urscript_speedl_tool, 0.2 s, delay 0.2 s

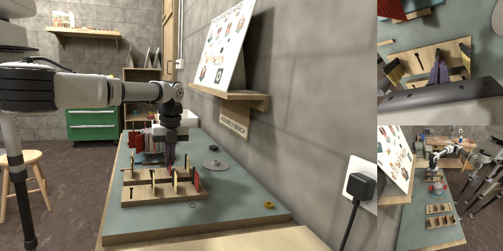R -52 291 687, 0 100 0, 98 0 22, 2. Base. Camera 377, 1 24 97, 100 -3 0

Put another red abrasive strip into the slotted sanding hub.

speedl(in_tool([0.003, 0.000, -0.045, 0.00, 0.00, 0.00]), a=5)
rq_move(255)
set_base([0.000, 0.000, 0.00])
